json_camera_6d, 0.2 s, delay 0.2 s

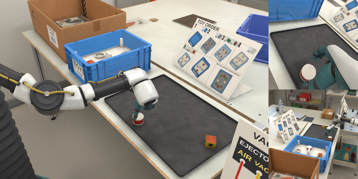R 18 93 1045, -24 73 64, 36 -54 76, 63, tips 15 8 125, 24 85 126, 6 85 125, -10 40 66, -21 39 59. Base. Camera 746, -1 -81 -58
{"arm": {"position": [0.018, 0.093, 1.045], "rotation": [-0.902, -0.410, 0.136, 0.361, -0.545, 0.757], "gripper": 0.063, "thumb": [0.015, 0.008, 0.125], "index": [0.024, 0.085, 0.126], "middle": [0.006, 0.085, 0.125], "ring": [-0.010, 0.040, 0.066], "little": [-0.021, 0.039, 0.059]}, "base": [0.000, 0.000, 0.000]}

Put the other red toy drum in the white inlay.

{"arm": {"position": [0.018, 0.106, 1.054], "rotation": [-0.902, -0.411, 0.134, 0.361, -0.546, 0.756], "gripper": 0.063, "thumb": [0.015, 0.007, 0.125], "index": [0.024, 0.086, 0.126], "middle": [0.006, 0.086, 0.125], "ring": [-0.010, 0.040, 0.066], "little": [-0.022, 0.039, 0.059]}, "base": [0.000, 0.000, 0.000]}
